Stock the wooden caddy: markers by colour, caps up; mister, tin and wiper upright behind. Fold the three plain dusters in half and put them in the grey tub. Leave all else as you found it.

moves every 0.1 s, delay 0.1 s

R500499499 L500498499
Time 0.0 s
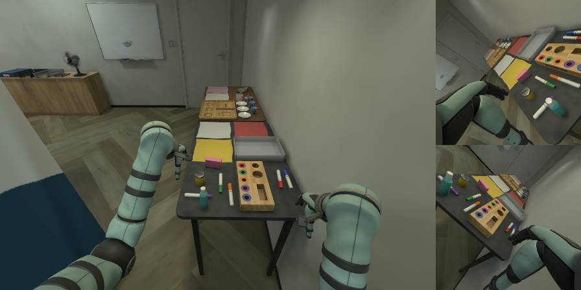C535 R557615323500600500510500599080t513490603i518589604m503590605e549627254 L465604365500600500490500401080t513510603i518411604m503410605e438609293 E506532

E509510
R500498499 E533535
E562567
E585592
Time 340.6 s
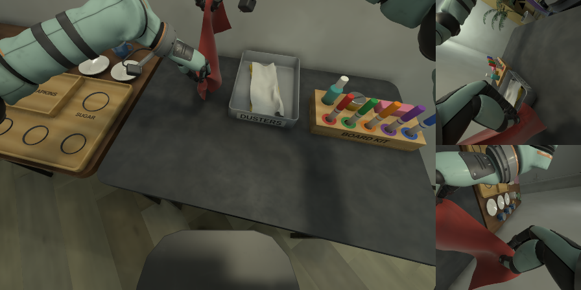C562 R493553372513582556403500523000t514537602i518547604m503549604e568524300 L485582343514593533403507523000t512472604i514459605m503462605e400550293 E500549

hold
hold
hold
hold
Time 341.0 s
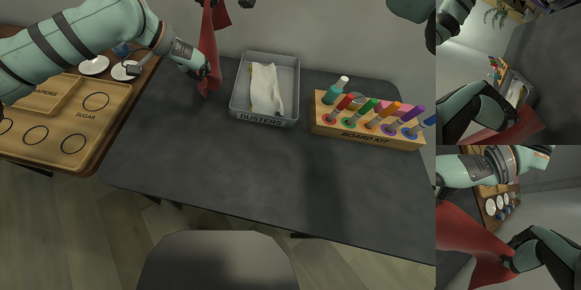C562 R493551371514581557403500523000t514537602i518547604m503549604e569523300 L485581343515593535403507522000t512472604i514459605m503462605e399550292 E500549

hold
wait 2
R502501502 L501499500499500501500
R503504506499500501500 L502500502498500501500
R504507509 L503501505497501501500
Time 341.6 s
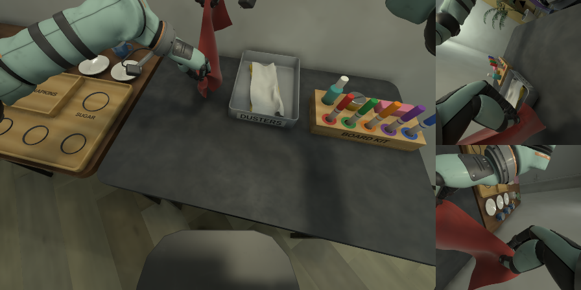C562 R493552372514581557403500523000t514537602i518547604m503549604e568524300 L485581343514593534403507522000t512472604i514459605m503462605e400550293 E500549

R505509512499500500500 L503501507497501501500
R507512515499500500500 L504501508496500502500
R508514517498500501500 L504501509496500502500
R508515518 L505501509495500502500
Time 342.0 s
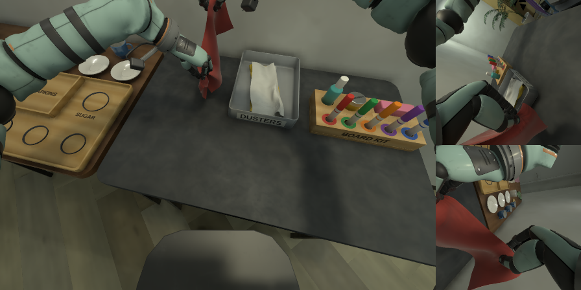C562 R495557378513582555403500523000t514537602i518547604m503549604e566528301 L487582346513595529403506523000t512472604i514459605m503462605e404550295 E500549

R508516518499500500500 L505501509495500502500
R508516517498500500500 L505501509495500502500
R507518515 L505501508495500502500
R507518514499500501500 L505502508495500502500
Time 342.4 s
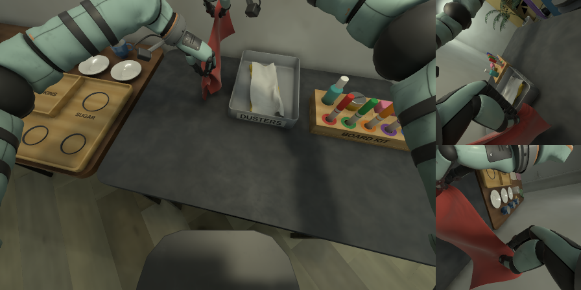C562 R498565386512584552403500523000t514537602i518547604m503549604e561534303 L488584351510597521403505523000t512472604i514459605m503462605e411549298 E500549

R507519513498500501500 L505502507495500502500
R506517511 L505500506495500502500
R505514508499500500500 L504500505496500502500
R505510506 L503500503497500502500
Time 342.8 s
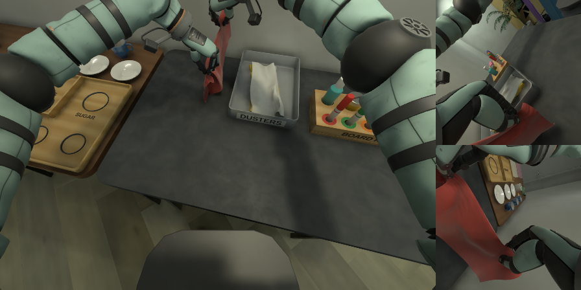C562 R501573393511586550402500522000t514537602i518547604m503549604e553540303 L490585354507599512403505523000t512472604i514459605m503462605e419549301 E500549

R503507502500501500500 L502499502
R502503499500501500500
L501498499500500500500
hold
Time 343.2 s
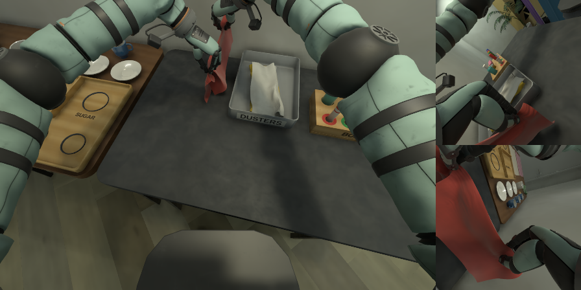C562 R502578396511587549403500523000t514537602i518547604m503549604e545541303 L491585356506599509403504523000t512472604i514459605m503462605e423548302 E500549

R501498495 L501499498
hold
hold
hold
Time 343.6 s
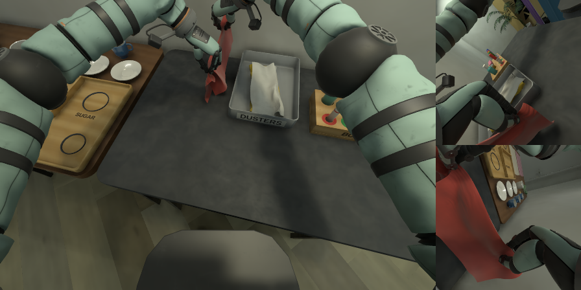C562 R502578396511587549403500523000t514537602i518547604m503549604e545541303 L492586356506599509403504523000t512472604i514459605m503462605e423548302 E500549

hold
hold
hold
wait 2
R501502496 L501499498
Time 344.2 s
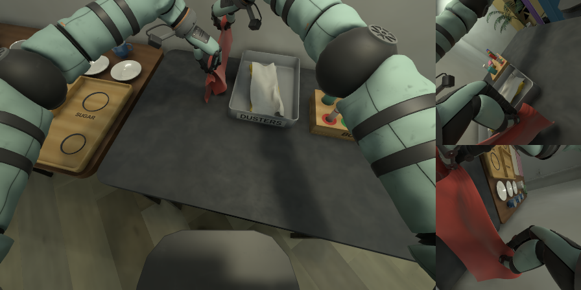C562 R502578396511587549403500523000t514537602i518547604m503549604e545541303 L492586356506599509403504523000t512472604i514459605m503462605e423548302 E500549

R502506496 L503499498
R502510496 L504500497
R503513496 L506500497499500501500
R503516495 L508501496
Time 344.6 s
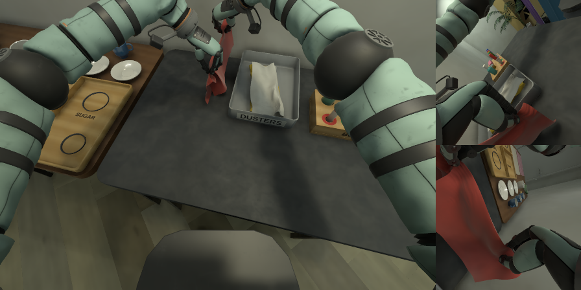C562 R503581396511587549403500523000t514537602i518547604m503549604e545543303 L493586356506599509403504523000t512472604i514459605m503462605e424548302 E500549

R505518495 L510502495499500500500
R510516494499500500500 L513503495e511500502
R514513493498500501500 L515504495500500501500
R518510492498500501500 L518505494
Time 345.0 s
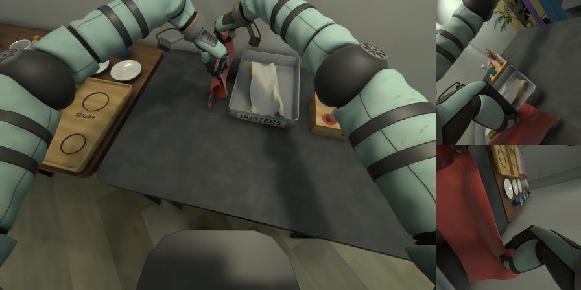C562 R504588396511587549403500523000t514537602i518547604m503549604e548548303 L496587354505600507403504523000t512472604i514459605m503462605e427548303 E500549

R520508491497500501500 L521507493499500501500
R521506492e517503500 L521507493
R521504492498500501500 L521507493
R520504492497500500500 L520507493500500501500
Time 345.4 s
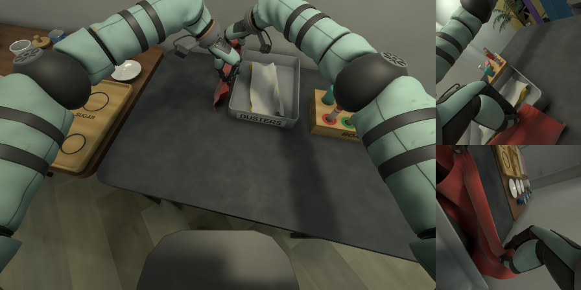C562 R513594394510589545403500523000t514537602i518547604m503549604e558550303 L505591352504600506403502523000t512472604i514459605m503462605e433549303 E500549

R520504493 L520508493
R520502493498500501500 L520507493
R520503493498500501500 L520506493
R519504493 L519506494501499499500
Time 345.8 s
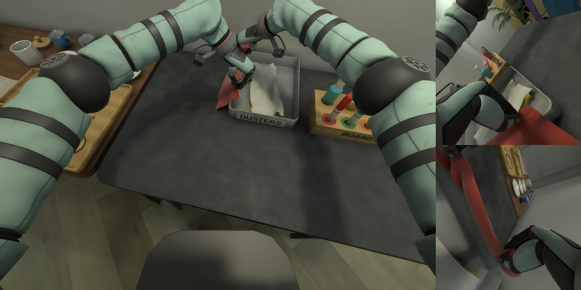C562 R520596392510590543403500523000t514537602i518547604m503549604e567552302 L513595350503600506403501523000t512472604i514459605m503462605e441551303 E500549

R517504494498500500500 L517506494501499498500
R514503495 L514505494501500498500
R510502495 L510503496
R505500496 L505501497501500499500
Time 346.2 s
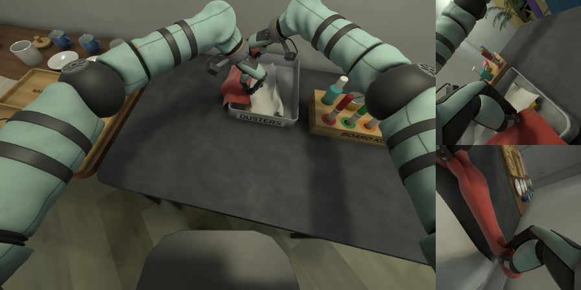C562 R529599390509591540403500523000t514537602i518547604m503549604e573554301 L522599348504600507403503523000t512472604i514459605m503462605e446553303 E500549

hold
L499498498
hold
hold
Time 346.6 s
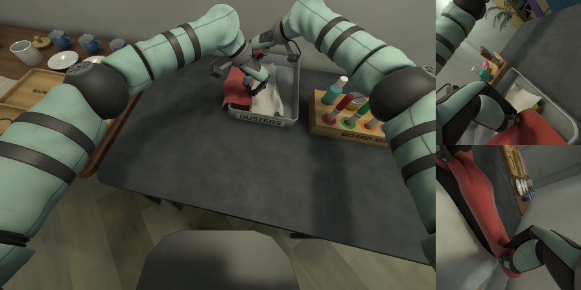C562 R531599390509591540403500523000t514537602i518547604m503549604e574554300 L524599348505600507403503523000t512472604i514459605m503462605e447554302 E500549

hold
L498498498
R499498497 L497498498
hold
